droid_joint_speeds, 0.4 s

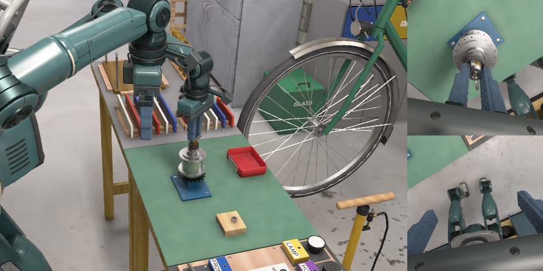R joints 150 22 -120 84 -36 97 -130, 403 -109 415, 0 0 -100, 0 -100 0, 110. L joints 121 36 -124 86 -64 77 5, 520 218 180, 1 0 -100, -58 -81 0, 16. Torso joints 404. Base. Camera 430 -971 904, 8 85 -52, 100 -6 7

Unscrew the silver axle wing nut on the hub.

[0.00, 0.00, 0.00, -0.01, 0.00, 0.01, -0.01, 0.00, 0.02, -0.02, -0.04, -0.01, 0.04, -0.01, 1.30, 0.64, -0.002, 0.000, 0.000, 0.000]
